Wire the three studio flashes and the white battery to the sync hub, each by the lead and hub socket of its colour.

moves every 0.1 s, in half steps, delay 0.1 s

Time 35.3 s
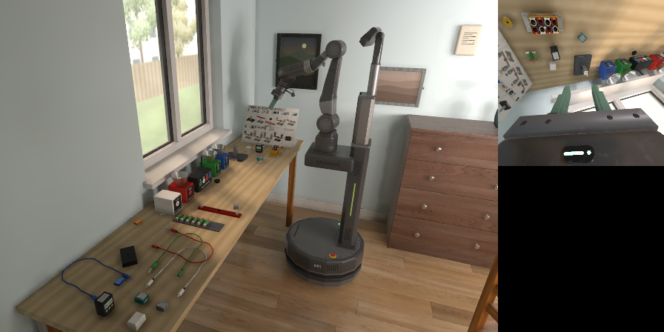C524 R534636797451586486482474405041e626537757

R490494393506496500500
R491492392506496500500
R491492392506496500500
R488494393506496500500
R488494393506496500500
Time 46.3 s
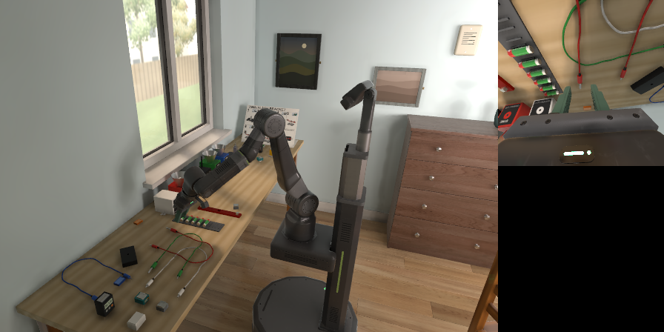C524 R428701558464592516456498410038e522595567

R494508507502502501500
R499502504
hold
R502498501
hold
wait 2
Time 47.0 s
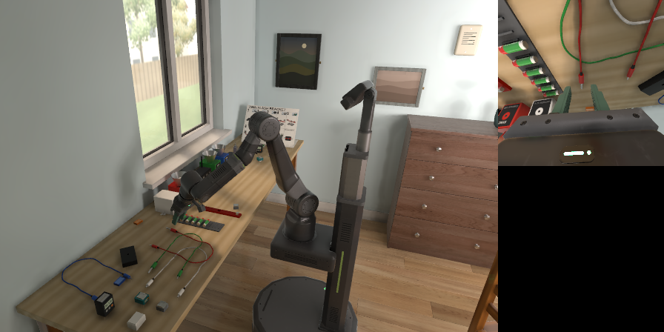C524 R425704559463591519455500411038e518596566

hold
R504498501
hold
R504496501
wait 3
R499508504500502500497
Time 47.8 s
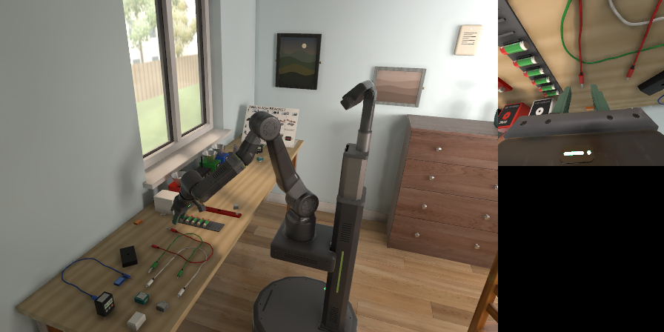C524 R426704559463591519455500411038e519596566

R495520505500502500493
R488532505500504500500
R486538506499504502490
R488538507
R490532507500502500500
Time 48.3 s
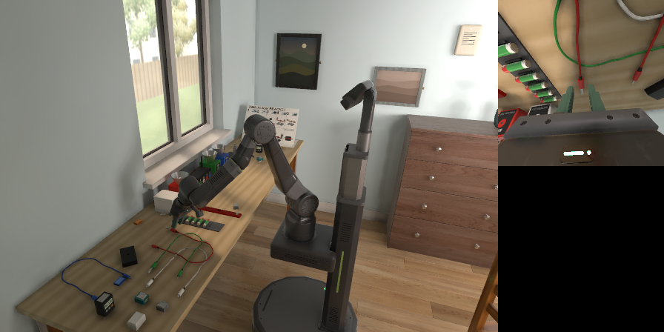C524 R423712560464591520452500412028e514599564

R490528507
R490526507
R492522506
R495516505
R499508504
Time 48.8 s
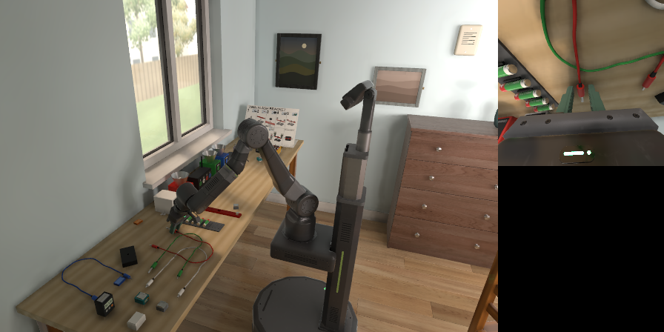C524 R420719562464591520451500413028e507603563

hold
hold
R502500501500500500472
hold
hold
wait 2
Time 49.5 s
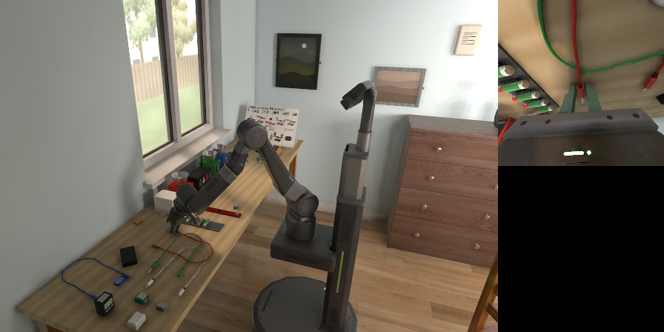C524 R419720562464591520452500413014e506604563

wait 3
R504490501
R506478500
R507460498500498500500
R509444496
R518430488500496500500
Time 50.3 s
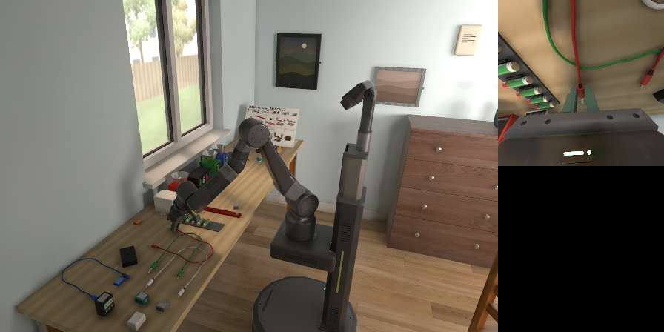C524 R420716561464591520452500412014e509602564

R527422476498492499500
R542418462492490500500
R553418450488486499500
R559418446488484499500
R557418445488484499500
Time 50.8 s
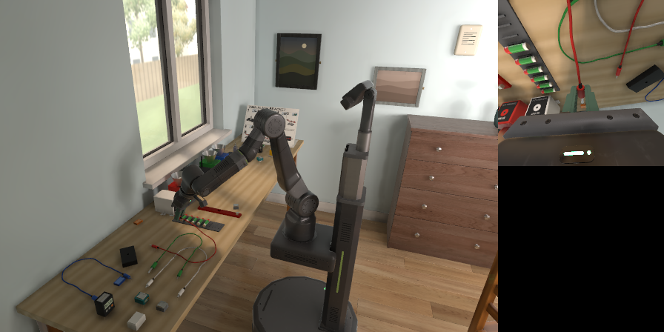C524 R429695553463592513459496409014e526593568

R555416445488486499500
R552414442488486499500
R544412440488484499500
R534412437487484501500
R520410435489484501500
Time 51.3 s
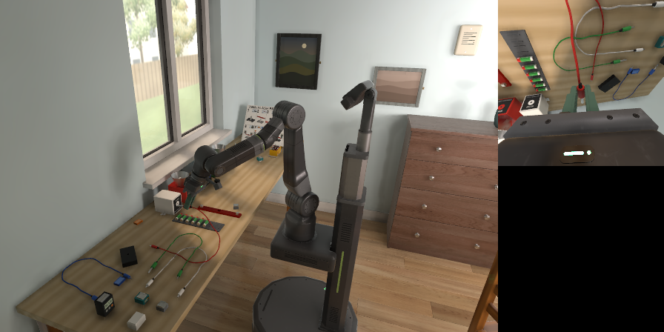C524 R443673538463593497473486405014e544586574

R509408432491484502500
R498408431492484500500
R492408433492484500500
R487408436491484502500
R487408440491486502500
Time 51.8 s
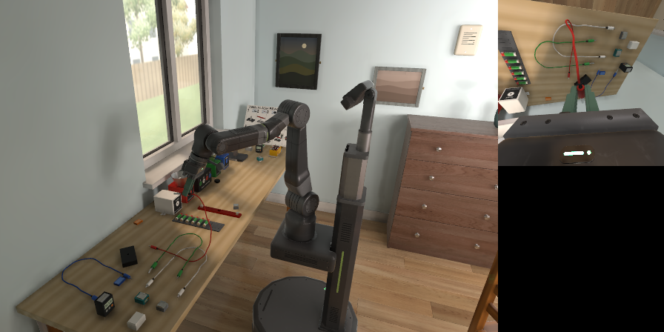C524 R445648519464592484487478403014e547586573

R491408456495486503500
R494408476499486504500
R498406491503486503500
R500406500503488503500
R493408504503494503500
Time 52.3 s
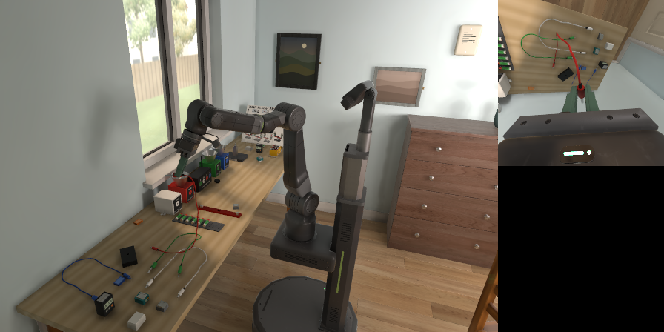C524 R443623509464591477501476403014e542588568

R485412510501498502500
R473426513498500506500
R466436518494502513500
R469440514492502521500
R476440510489500524500
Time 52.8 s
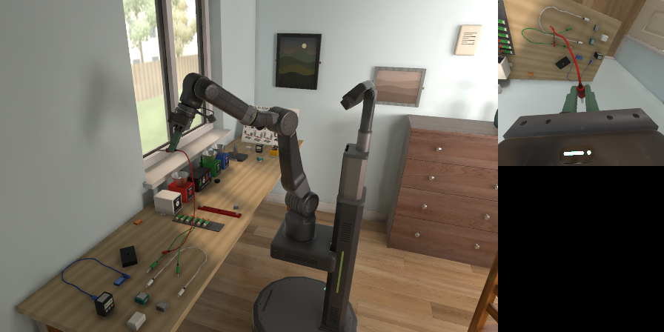C524 R437602511460588476504476403014e534591563

R484438504487500525500
R496436501485500525500
R515430492485500525500
R530426483483498522500
R541434480486498515500
